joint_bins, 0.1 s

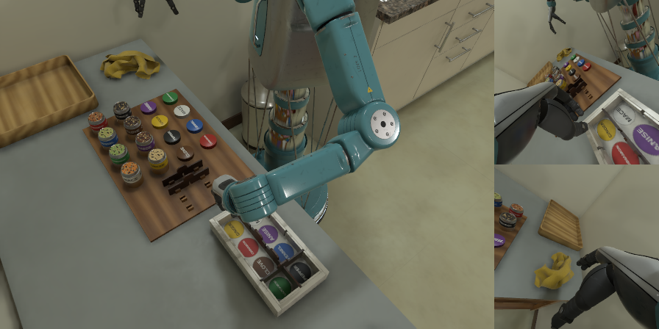R joints 16 21 -12 130 14 -100 23, 429 -228 210, 0 0 -100, 100 0 0, 96, tips 15 -12 123, 21 106 124, 4 106 125. L joints -26 47 39 92 91 -89 -85, 253 505 124, 1 -1 -100, -47 88 -1, 13, tips 15 -33 124, 21 -61 125, 4 -61 125. Torso joints 402. Base. Camera 266 938 841, -7 -61 -79, -99 12 0

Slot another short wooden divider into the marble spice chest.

128 128 128 128 128 128 128 255 128 128 128 128 128 128 128 128 128 136 127 116 136 123 134 140 35 128 128 128 128 128 128 128 128 128 128 128 128 128
